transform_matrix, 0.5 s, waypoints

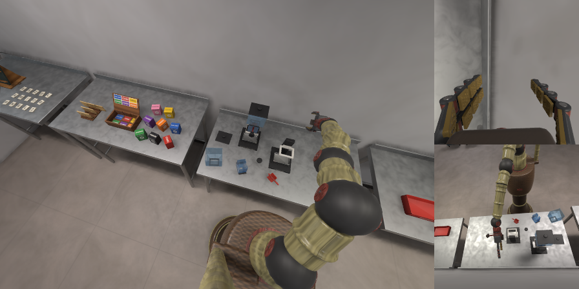R 900 -218 1030, 70 -2 -71, 71 11 70, 90. Base. Camera 45 208 1929, 47 15 -87, 29 -96 0
matrix: -0.062 0.708 0.703 0.900 0.994 0.108 -0.022 -0.218 -0.091 0.697 -0.711 1.030; gripper: 0.090
base: 0.000 0.000 0.000

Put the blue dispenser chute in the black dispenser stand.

matrix: -0.339 0.757 0.558 0.839 0.924 0.158 0.347 -0.079 0.174 0.634 -0.754 1.058
